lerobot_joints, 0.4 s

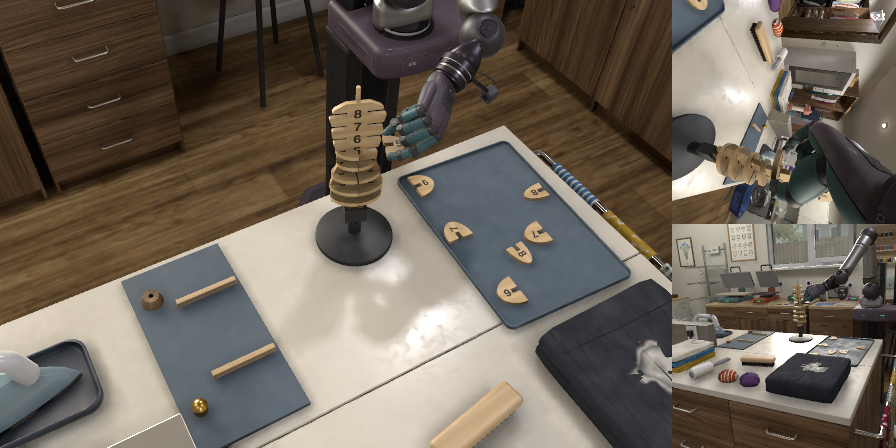R joints 5 18 -12 110 95 -44 -129, 475 -293 1118, -32 -76 -56, 92 -39 1, 26, tips 14 20 124, 15 77 125, 7 45 63, -10 42 56, -22 41 51. Torso joints 713. Base. Camera 1223 -823 1950, -57 32 -75, 48 88 1
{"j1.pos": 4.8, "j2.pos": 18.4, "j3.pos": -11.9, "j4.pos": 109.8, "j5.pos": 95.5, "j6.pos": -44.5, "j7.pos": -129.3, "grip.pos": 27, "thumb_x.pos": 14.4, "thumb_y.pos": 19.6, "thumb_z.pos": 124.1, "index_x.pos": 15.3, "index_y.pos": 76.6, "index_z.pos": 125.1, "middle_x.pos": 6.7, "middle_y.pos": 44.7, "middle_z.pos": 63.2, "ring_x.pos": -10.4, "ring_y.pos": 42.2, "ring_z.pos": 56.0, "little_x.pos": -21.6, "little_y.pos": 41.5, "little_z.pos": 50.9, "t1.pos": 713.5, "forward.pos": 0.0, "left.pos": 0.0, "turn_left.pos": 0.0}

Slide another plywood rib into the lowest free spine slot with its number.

{"j1.pos": 6.3, "j2.pos": 18.8, "j3.pos": -13.1, "j4.pos": 109.8, "j5.pos": 94.1, "j6.pos": -43.5, "j7.pos": -128.5, "grip.pos": 11, "thumb_x.pos": 15.5, "thumb_y.pos": 30.1, "thumb_z.pos": 122.3, "index_x.pos": 16.4, "index_y.pos": 64.3, "index_z.pos": 123.1, "middle_x.pos": 6.8, "middle_y.pos": 44.7, "middle_z.pos": 63.2, "ring_x.pos": -10.5, "ring_y.pos": 42.1, "ring_z.pos": 55.9, "little_x.pos": -21.1, "little_y.pos": 41.5, "little_z.pos": 50.7, "t1.pos": 713.5, "forward.pos": 0.0, "left.pos": 0.0, "turn_left.pos": 0.0}
